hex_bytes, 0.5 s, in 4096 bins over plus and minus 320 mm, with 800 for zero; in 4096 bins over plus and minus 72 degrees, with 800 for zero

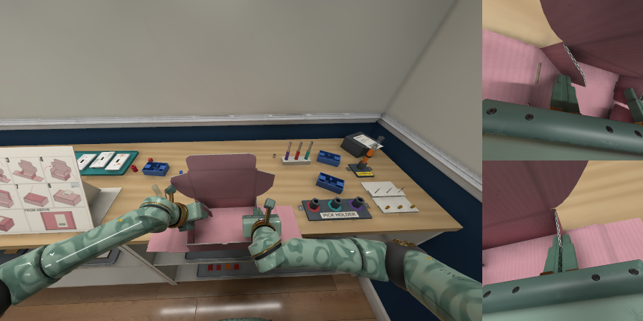R 58 529 297, -2 59 81, 100 -1 3, 2. L -134 540 288, 38 82 43, 90 -44 4, 0. Base. Head -2 43. Camera 571, 0 68 73, 100 0 0

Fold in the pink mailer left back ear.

800800800800800800FFF85C86D76A7BC7807E3FFF800800800800800
